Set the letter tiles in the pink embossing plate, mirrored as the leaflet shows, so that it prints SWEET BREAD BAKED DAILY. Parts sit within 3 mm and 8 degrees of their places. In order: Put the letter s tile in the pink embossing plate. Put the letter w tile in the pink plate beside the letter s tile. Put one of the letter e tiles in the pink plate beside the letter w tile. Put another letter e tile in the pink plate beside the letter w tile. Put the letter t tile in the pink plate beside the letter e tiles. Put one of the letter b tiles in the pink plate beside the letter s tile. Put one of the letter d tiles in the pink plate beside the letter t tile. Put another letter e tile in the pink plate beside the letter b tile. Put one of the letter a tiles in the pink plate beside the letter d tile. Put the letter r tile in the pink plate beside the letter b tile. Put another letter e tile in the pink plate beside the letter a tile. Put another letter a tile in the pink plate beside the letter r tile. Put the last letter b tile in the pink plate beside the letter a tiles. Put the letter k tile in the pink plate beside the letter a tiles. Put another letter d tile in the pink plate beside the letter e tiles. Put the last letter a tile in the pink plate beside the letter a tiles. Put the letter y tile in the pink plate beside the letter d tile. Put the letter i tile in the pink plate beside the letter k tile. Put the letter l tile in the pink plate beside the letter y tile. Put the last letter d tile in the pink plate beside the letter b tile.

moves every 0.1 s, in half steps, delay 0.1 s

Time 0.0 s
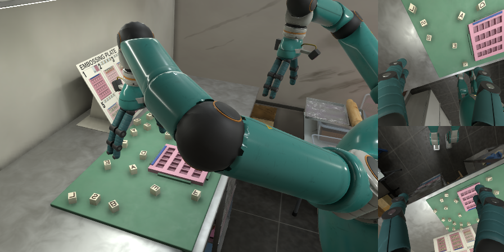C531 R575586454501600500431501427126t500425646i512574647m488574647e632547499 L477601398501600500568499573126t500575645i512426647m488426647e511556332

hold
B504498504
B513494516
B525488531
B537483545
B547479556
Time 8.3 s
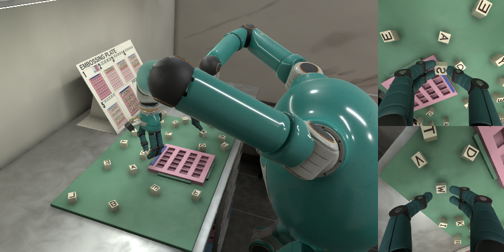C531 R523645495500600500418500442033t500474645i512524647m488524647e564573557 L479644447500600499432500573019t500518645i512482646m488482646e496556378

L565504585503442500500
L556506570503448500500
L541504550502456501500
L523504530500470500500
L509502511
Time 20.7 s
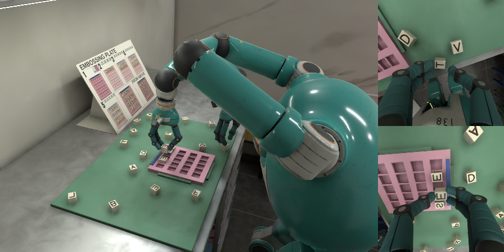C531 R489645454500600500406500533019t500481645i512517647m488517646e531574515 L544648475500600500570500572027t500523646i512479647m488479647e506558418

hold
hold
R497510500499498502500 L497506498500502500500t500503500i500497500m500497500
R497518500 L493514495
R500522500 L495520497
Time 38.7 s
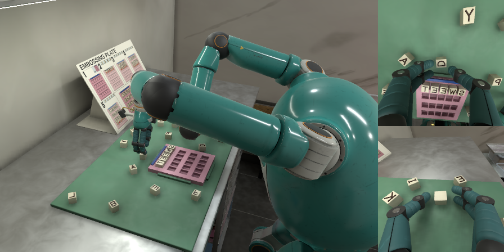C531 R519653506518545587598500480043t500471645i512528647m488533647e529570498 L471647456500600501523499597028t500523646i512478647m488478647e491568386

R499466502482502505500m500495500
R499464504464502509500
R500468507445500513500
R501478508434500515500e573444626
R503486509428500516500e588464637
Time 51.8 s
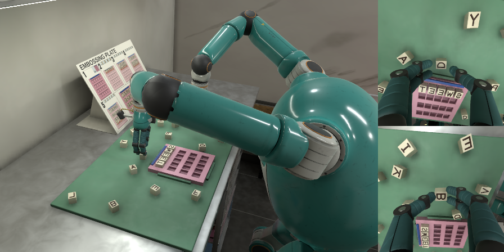C531 R515644493500600500597500478019t500482645i512518646m488518646e559558547 L470648456500600500514500599033t500525646i512475647m488475647e491568387

R461504392500510500500e427500415
R463504396500510500500e436504417
R471506416499508502500e453506431
R479506439499506502500e470506452
R486502464499504502500e483502469
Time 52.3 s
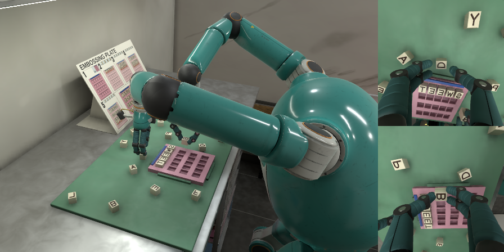C531 R505645466501600501595500470019t500482645i512518646m488518646e541558525 L470648456501600500514500599033t500525646i512475647m488475647e491568387

R495502487
hold
hold
hold
R499510502498498499500 L500508500500498500500
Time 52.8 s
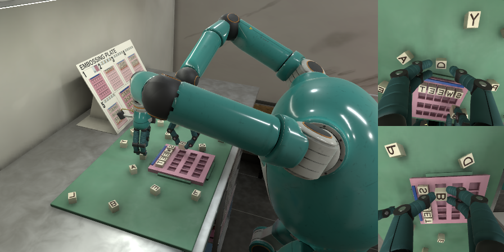C531 R503645462500600500595500468019t500482645i512518646m488518646e539558521 L470648456500600500514500599033t500525646i512475647m488475647e491568387

R499522504497496498500 L498518499500496500500
R500526503 L497522500
R499522502 L499518502
R500514500 L500514500
R500510500 L501510498
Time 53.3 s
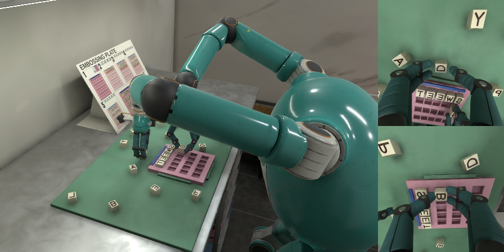C531 R503650462501600499595499470019t500482645i512518646m488518646e538562522 L470652456501600500513500599033t500525646i512475647m488475647e491570388

hold
R500504500
hold
hold
Rt500507498i500494499m500493498 Lt500495500i500506500m500505500
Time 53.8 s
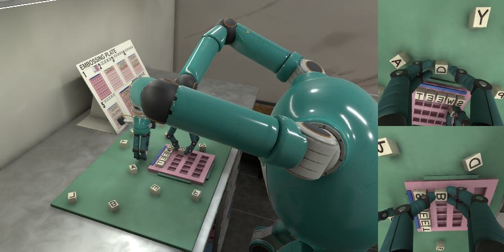C531 R503651462501600499595499470019t500482645i512518646m488518646e538562522 L470653456500600500513500599033t500525646i512475647m488475647e491571388

Rt500502499i500498499m500498499 Lt500494500m500506500
Rt500499500i500501500m500501500 Lt500494500i500506500
Rt500498500i500502500m500502500 Lt500494500i500507500m500506500
Rt500498500i500502500m500502500 Lt500494500i500507500m500506500
Lt500498499i500503499m500502499
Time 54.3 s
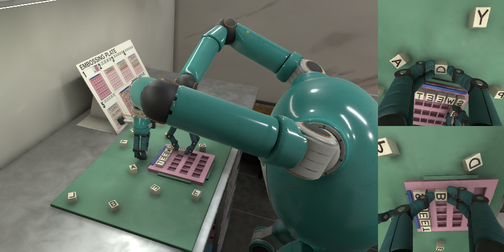C531 R503651462501600499595499470023t500479645i512520647m488519647e538562522 L470653456500600500513500599021t500519646i512481648m488481647e491571388

Rm500501500 Lt500494497i500505497m500504498
Lt500490495i500508496m500507497
R500496500 L500498500t500487495i500509496m500508497
R500484500 L500486500m500508497
R502472501500502500500m500501500 L500470500500496500500t500490497i500508498m500507498
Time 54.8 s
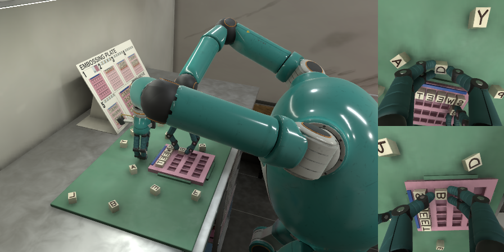C531 R503651462501600499595499470024t500479645i512520646m488520647e538562522 L470653456501600500513500599019t500518645i512482647m488482647e491571388

R510466517500514500500i500501500 L508464496500482500500t500492497i500507498m500506498
R521470536501530498500t500499500e531466526 L518466488502466501500
R535482561501544498500 L531474480500448500500
R548494585500554500500 L541482473500434500500
R558500602500558500500e572482579 L549492468500428500500e515462471
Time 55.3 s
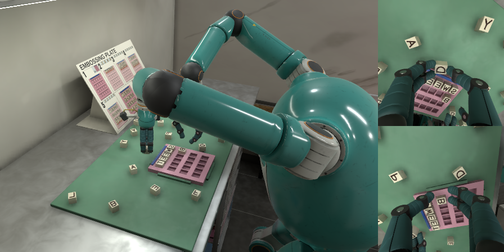C531 R509644472501600499585499447026t500478645i512521646m488521647e544556528 L475644453500600500482500598019t500518645i512482647m488482647e492565384

R561500608501560498500e583482577 L553498466500428500500t500490497i500508498m500507498e516460470
R563504609503560500500e588492576 L555500463500428500500t500489496i500509497m500508497
R562510607501558498500e592504574 L552504463500430500500
R558510602501558498500e594508565 L550504467501430498500
R553512595501558498500e590514556 L546506469501430498500
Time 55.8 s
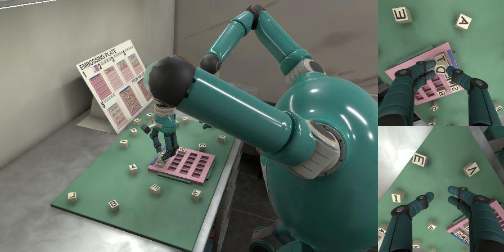C531 R525645501500600499544499410026t500478645i512521646m488521647e567553550 L489644443499600500426500567019t500518645i512482647m488482646e496555376

R541512570503548500500e570514539 L533504477500440500500
R527510548503538500500e546514525 L523504484500454500500
R513506524501520498500e522504510 L511504491500474497500t500491497i500508498m500507498
R503502507500506500500 Lt500492497i500507498m500506498
hold
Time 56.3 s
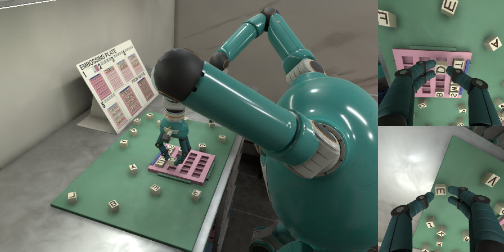C531 R533648515500600499511499401026t500478645i512521646m488521647e584556559 L496645438500600500405501531019t500518645i512482647m488482646e499551373

hold
R500508500t500497500i500503500m500503500 L499510502497496498500
R500518500 L498520503495492497500
R500522500 L498524503
R500518500 L499520502
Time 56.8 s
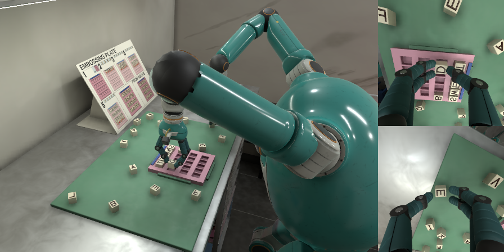C531 R533650515500600500512500401031t500475645i512523647m488523647e583557559 L496648439502600498404503528019t500518645i512482647m488482646e498552375

R500514500 L500516500
R500510500 L500512500
L500508500
R500502500
hold
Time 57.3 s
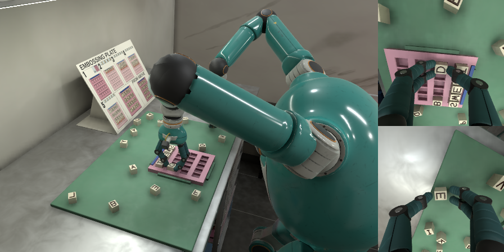C531 R533653515500600500512500401032t500475645i512524647m488524647e581558559 L496652439502600498404503528019t500518645i512482647m488482646e497554376

hold
Rt500504500i500496500m500496500 Lt500494498i500505498m500504499
Ri500495500m500495500 Lt500498500i500502500m500501500
Rt500504500m500495500 Lt500501500i500499500m500499500
Rt500504500i500495500m500495500 Lt500502500i500498500m500498500
Rt500504500i500495500m500495500 Lt500503500i500497500m500497500
Rt500504500i500495500m500495500
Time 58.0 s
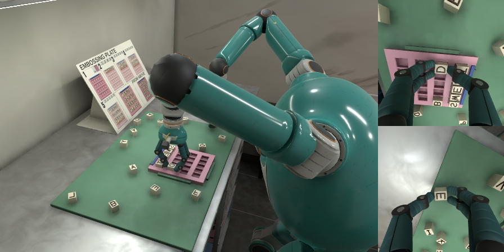C531 R533653515500600500512500401023t500479645i512519647m488519647e581558559 L496652439502600498404503528022t500520646i512481647m488481647e497554376

Rt500502499i500499499m500498499 Lt500502500
Rt500506498i500496498m500495498 Lt500502500
Rt500510496i500493497m500493497
Rt500511496i500492497m500492497 Lt500502500
R500498500m500492497 L500498500t500503500
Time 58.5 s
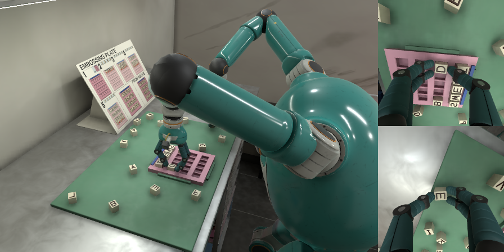C531 R533653515500600500512500401019t500481645i512518646m488517647e581558559 L496651439502600498404503528026t500521645i512479647m488478647e497554376

R500484500 L500484500
R498470496500498500500i500492498 L497470500
R493464483500488500500 L493466500501508498500t500501500i500499500
R481466465501476498500 L484472499500518500500t500499500
R466474437501464498500e440472461 L471484497500526500500i500500499
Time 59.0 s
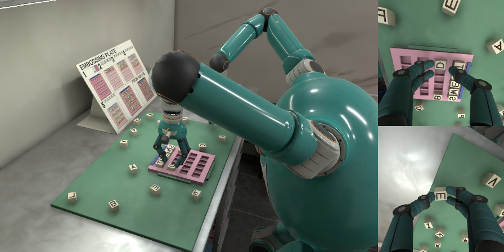C531 R533648513500600499515499401019t500481645i512517646m488517646e582557559 L495646439502600498405503530028t500524645i512479647m488478647e498552374

R455482415500456500500 L459496496500532500500
R446492399500452500500 L450500495502536501500
R443498392500450500500e401494426 L447500495502536501500
R443500390500452500500e406498418 L447500495500536500500
R441500388499450502500e415506416 L447500495500536500500
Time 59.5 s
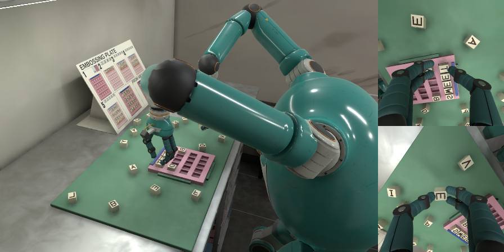C531 R519644488501600501556500417019t500481645i512517646m488517646e555552539 L483644438501600498419502559027t500523645i512479646m488478647e496557371

R443502390499452502500e421516414 L447506495502536501500
R443502392499452502500e430522415 L447508495502536501500
R447506397500452500500e439526419 L450512495502536501500
R452506408499454502500e450528424 L455510498502534501500
R461504429499460502500e465524442 L465510498500530503500
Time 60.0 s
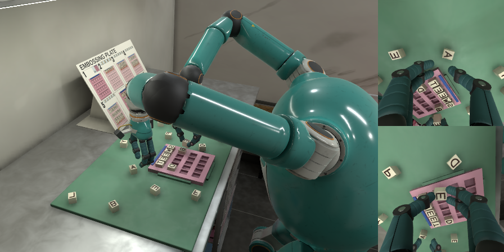C531 R504644459501600501587500450019t500481645i512517646m488517646e537558516 L469646436501600500443501582027t500523645i512479646m488478647e493563371

R474504453499470502500e477520462 L478512497500524503500
R487502476499484502500e489510480 L488504499
R497502493500494500500 L497502500500504500500
hold
R499498502499500502500
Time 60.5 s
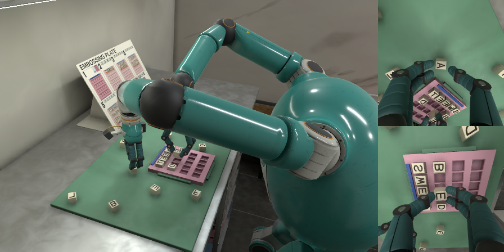C531 R500645450500600501595500468019t500481645i512517646m488517646e534561511 L465648436500600500456500590027t500523645i512479646m488478647e493564371

hold
hold
R500510500501502498500 L500510500500498500500t500503500i500497500m500497500
R500520500500502497500 L501518498
R500526500500502497500 L501522498500498500500
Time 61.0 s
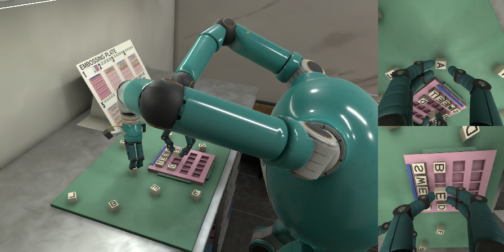C531 R500646450500600500595500468019t500481645i512517646m488517646e534561511 L465648436500600500455500589028t500523645i512478646m488478647e493565371

R499522502 L500518500
R500516500 L500516500
R500512500 L500512500
hold
hold
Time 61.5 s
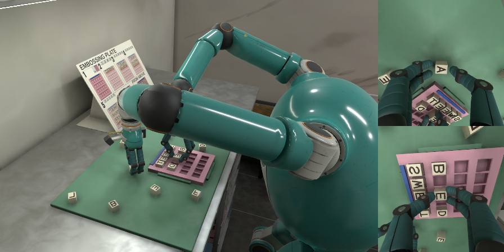C531 R499651450501600500594499467019t500481645i512517646m488517646e533564510 L465653436500600500454500589033t500526645i512476646m488476647e492567372

hold
Rt500505499i500496499m500496499 Lt500495500i500505500m500506500
Rt500499500i500499500m500499500
Rt500498500i500502500m500502500 Lm500506500
Rt500498500i500503500m500503500 Lt500495500i500505500m500506499
Lt500495500i500505500m500506500
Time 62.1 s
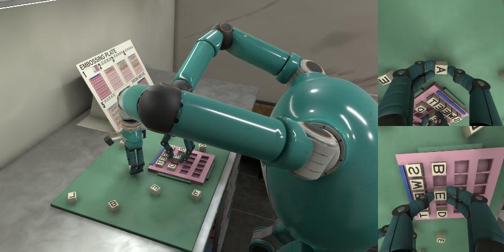C531 R499651450501600500594499467023t500478645i512519647m488519647e533564511 L465653436500600500454500589023t500521645i512481647m488482647e492567372

Lt500501500i500505500m500501500
Ri500501500m500502500 Lt500498499i500502499m500503499
R500502500i500501500 Lt500493497i500504498m500506497
Lt500488496i500506498m500508497
Lt500488496i500507498
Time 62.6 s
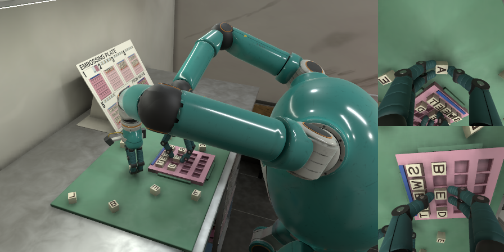C531 R499651450501600500594499467025t500478645i512521647m488521647e533564511 L465653436500600500454500589020t500520645i512483646m488483647e492567372

R500492500t500499500 L500492500
R500476500 L500476500i500507497m500508497
R497466508500498500500e510478507 L504466501500496500500
R493468524500494500500 L513464502500488500500
R484476547500490500500 L524468507500478500500
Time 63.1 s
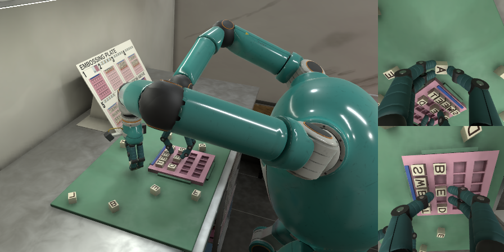C531 R499645452501600500595499469027t500477645i512521647m488521647e534561512 L466647436500600500451500587019t500519645i512483646m488483646e493564371

R479490573500486500500 L539478510500472500500
R470498592500484500500e522506559 L549488514500468500500e511472505
R468500602502484501500 L554494513500466500500
R468500605502484501500 L556498514500466500500
R467502606500484500500 L556502514501466498500
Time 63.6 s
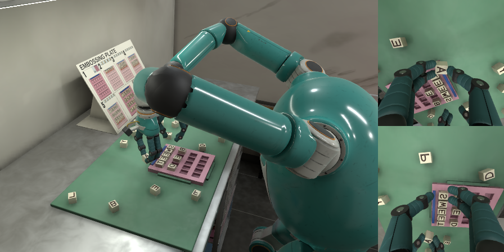C531 R491644476501600500598499482027t500477645i512521647m488521647e540564528 L479644439499600500428500569019t500519645i512483646m488483646e496557372

R467502606500484500500e526514550 L556502514501468498500
R467506606502484501500e523512540 L556502514500468500500
R468508602502484501500e519518535 L556504514500466500500
R470510596502484501500e515522530 L553504515501466498500
R476512581502486501500e510520521 L544506511501470498500
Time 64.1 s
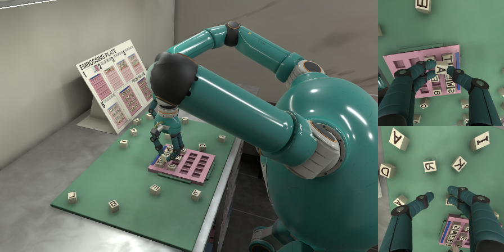C531 R483645501501600500600499496027t500477645i512521647m488521647e545568537 L492644443499600500411500546019t500519645i512483646m488483646e497554375

R482512558500488500500e505516513 L531506507500476500500
R489508534500492500500 L518504503500484500500
L507502500501492498500
hold
R498500499
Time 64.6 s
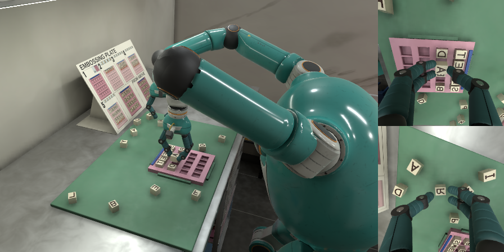C531 R480647512501600500600499504027t500477645i512521647m488521647e546571541 L498645444500600500405500532019t500519645i512483646m488483646e498551378

hold
hold
R500508500t500497500i500503500m500503500 L499510502498502499500
R500518500500502500500 L499520502
R500522500i500503500 L500524500
R500520500 L500520500
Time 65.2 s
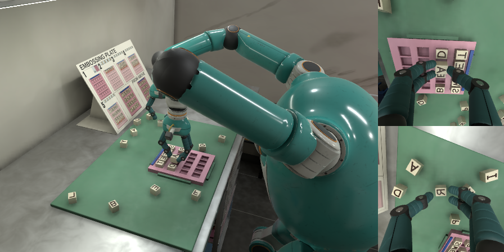C531 R479650512500600500600500503031t500475645i512523647m488524647e546573541 L498648444501600499405501532019t500519645i512483646m488483646e497553379

R503516500 L502516501
R503510500 L500512500e501502513
R500504500 L500508500
hold
hold
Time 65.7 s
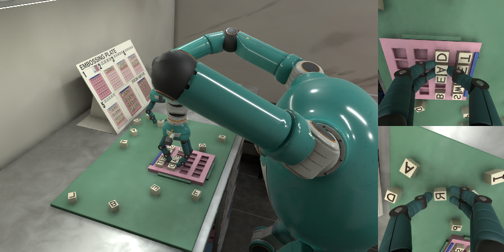C531 R480653512501600500600499503033t500475645i512524647m488524647e545574541 L498652444501600499405501532019t500519645i512483646m488483646e497554381

hold
Rt500504500i500495500m500495500 Lt500492497i500505498m500506498
Rt500505500 Lt500497499i500502499m500502499
Rt500505500i500495500m500495500 Lt500501500i500499500m500499500
Rt500505500i500494500m500495500 Lt500502500i500498500m500498500
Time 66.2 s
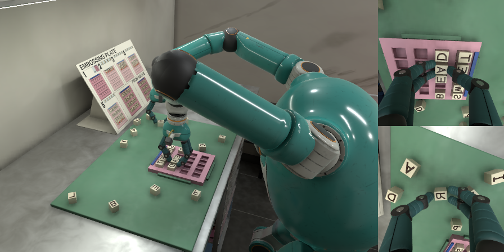C531 R480653512500600500600500503024t500479645i512520647m488520647e545574541 L498652444501600500405501532021t500520645i512482646m488482647e497554381

Rt500505500i500495500m500495500 Lt500502500i500498500m500498500
Rt500501500i500498500m500494500
Rt500503499i500497499m500498499 Lt500501500
Rt500507497i500494498m500495498 Lm500498500
Rt500512496i500492497m500493497 Li500499500
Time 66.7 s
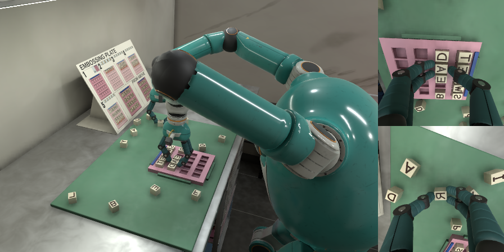C531 R480653512500600500600500503021t500480646i512518647m488518647e545574541 L498652444501600500405501532025t500522645i512480646m488480647e497554381

Rt500512496i500492497m500492497
R500498500i500491497m500491497 L500498500
R500484500 L500484500
R501470498 L500470497
R507464483499504502500e505474496 L495466489498504499500
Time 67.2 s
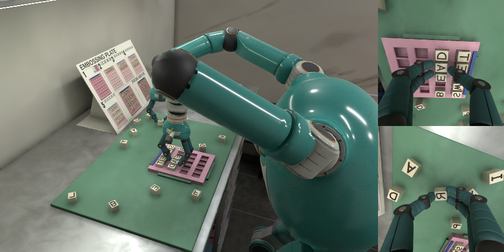C531 R479651512500600500600500503019t500481645i512517647m488517647e546574541 L498649445501600500405501532026t500522645i512479646m488479647e497553381

R515466461500510500500 L492470477498508499500
R524472434500514500500 L484482464500512500500
R534484409500516500500 L478496448500514500500
R539492391500518500500e487472469 L475502438500516500500
R542498383500518500500e479472456 L472502435499516502500
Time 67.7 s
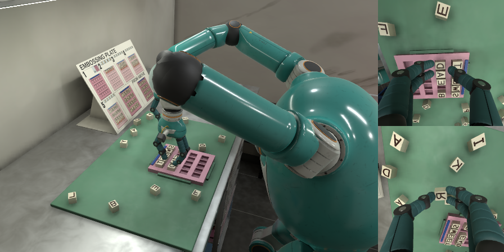C531 R486644496500600500600500492019t500481645i512517647m488517647e546567538 L494644435501600499409501541026t500522645i512479646m488479647e499551371

R545500383500518500500e475476451 L472504435499516502500
R544502384498518499500e472482446 L472508435500516500500
R543506389498520499500e472488439 L473514437500516500500
R539504398498518499500e477486442 L476510444500514500500
R529504423498516499500e483490454 L484510457500512500500
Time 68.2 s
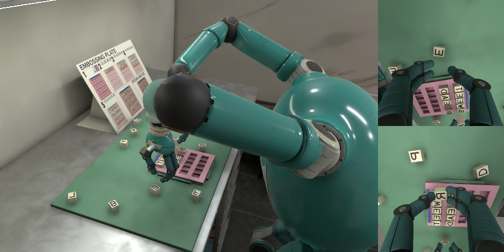C531 R498644465500600501597501474019t500481645i512517647m488517647e539561524 L487646418500600500416500555026t500522645i512479646m488479647e501555354

R518504449498512499500e488494465 L488508472499510502500
R510504475e494498484 L495508487
Re500500500 L498502496500502500500
hold
R499502502500500500500
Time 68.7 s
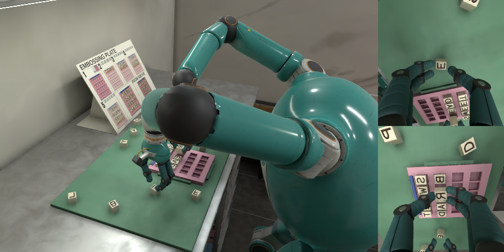C531 R502645456500600500595500468019t500481645i512517647m488517647e536560516 L485648413500600500420500560026t500522645i512479646m488479647e503557348

R500502500 L499500502t500503500i500496500m500497500
R500510500501502498500 L502508501
R500520500 L502518501t500503500
R499524502501502498500 L502522501
R497522500 L500518500
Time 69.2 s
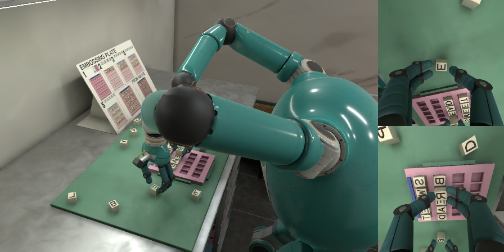C531 R502649456501600501594499467019t500481645i512517647m488517647e535562516 L485651413500600500420500560033t500525645i512475646m488476647e502558349

R500516500 L501514498
R500512500 L500510500
L500506500
R500502500
hold
